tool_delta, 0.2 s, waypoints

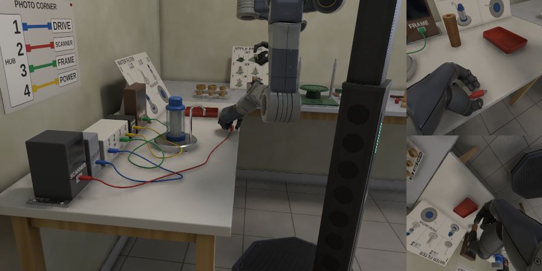R 235 153 1564, -99 16 0, 16 99 -1, 6, tips 17 31 107, 18 62 107, 6 44 74, -10 40 66, -22 39 60. L 128 414 1290, 16 85 51, 95 0 -31, 23, tips 15 -28 124, 24 -66 126, 6 -66 125, -10 -40 66, -22 -39 60. Base. Camera 433, 1 33 94, 100 -2 0

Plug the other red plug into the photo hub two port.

R500500500t500499501i500500500m500500500r500500500l500500499 L498500501500500500501t500500500i500500500m501499500r500500500l500500500 B500500500
